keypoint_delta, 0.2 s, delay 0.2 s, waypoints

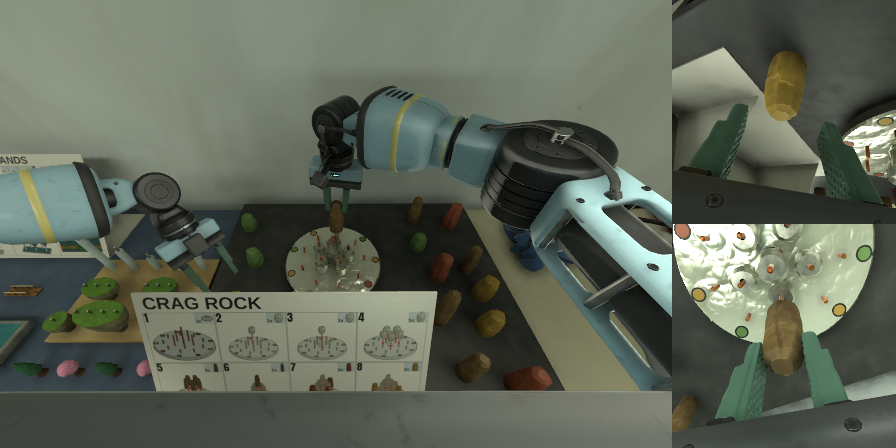R 1 390 440, 0 100 1, -99 -1 16, 29. L -255 459 280, 38 87 -32, 63 1 78, 56. Base. Head 0 46. Camera 567, 0 72 70, 100 0 0

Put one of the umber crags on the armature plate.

R498505490471501503529501494 L500500500 B500500500 E501499
